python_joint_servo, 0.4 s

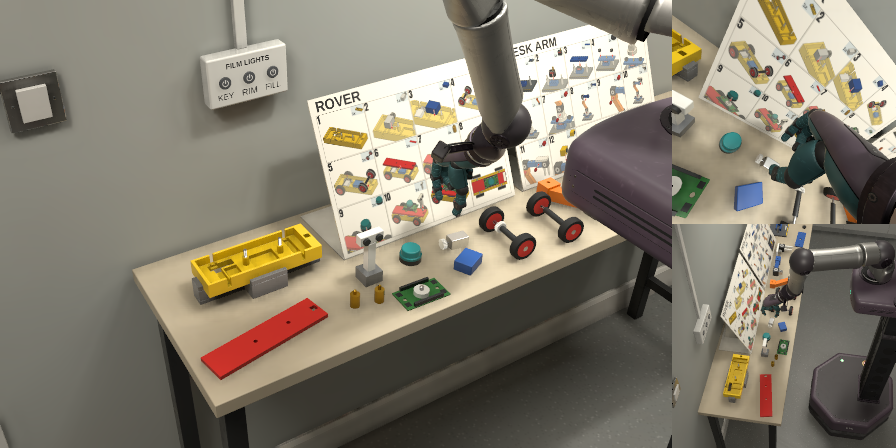R joints -27 80 -27 105 -11 -37 45, 518 14 111, 0 0 -100, 100 -8 0, 26, tips 15 18 124, 15 75 125, 6 44 74, -10 40 66, -21 39 60. Torso joints 935. Base. Camera -388 785 884, 71 -42 -57, -51 -86 -1
arm.servo_j([-0.478, 1.392, -0.465, 1.841, -0.184, -0.652, 0.780])
arm.gripper.move(0.026)
arm.move_thumb(0.015, 0.018, 0.124)
arm.move_index(0.015, 0.075, 0.125)
arm.move_middle(0.006, 0.044, 0.074)
arm.move_ring(-0.010, 0.040, 0.066)
arm.move_little(-0.021, 0.039, 0.060)
torso.move(0.935)
base.move(0.000, 0.000, 0.000)

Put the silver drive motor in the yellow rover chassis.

arm.servo_j([-0.380, 1.492, -0.473, 1.760, -0.222, -0.702, 0.780])
arm.move_thumb(0.015, 0.017, 0.125)
arm.move_middle(0.007, 0.044, 0.074)
